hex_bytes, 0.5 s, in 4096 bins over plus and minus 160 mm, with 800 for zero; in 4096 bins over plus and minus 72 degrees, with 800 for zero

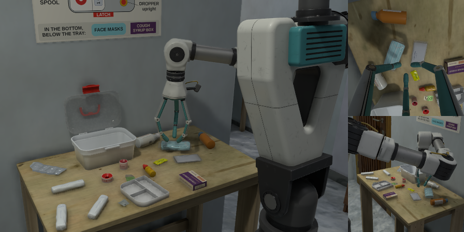R 11 493 1124, -1 100 -1, -15 -1 -99, 31, tips 0 -22 200, 19 11 200, -19 11 199. Base. Camera 558, 1 35 94, 100 -3 0

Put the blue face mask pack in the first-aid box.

8426BB7FD8057FE780D25800800800800800800800800800800800800
